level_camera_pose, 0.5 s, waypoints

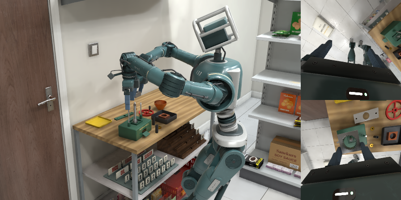R -79 631 1789, -22 97 13, 51 1 86, 56. L -97 550 1418, 0 100 0, 11 0 99, 110. Base. Camera 904, 0 35 93, 100 0 0
R480658697478597513551501586056 L476638605500600500511500599110 B500500500

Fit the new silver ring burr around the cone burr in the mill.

R481686697477597513551501586046
